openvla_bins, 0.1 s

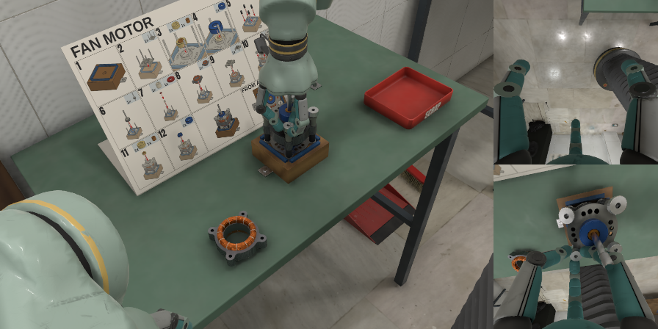R 74 -73 823, 7 69 72, 100 -2 -7, 15, tips 0 -15 147, 13 9 147, -15 6 147. L -94 222 414, 8 69 72, 35 -70 63, 142, tips 0 82 147, 71 -41 147, -71 -41 147. Base. Camera 676, -7 -69 -72

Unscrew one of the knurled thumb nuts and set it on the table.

128 128 128 131 155 156 35 128 127 128 129 129 128 127 128 128 128 128 128 128 128 128 255 128 128 128 128 128 128 128 128 128 128 128 128
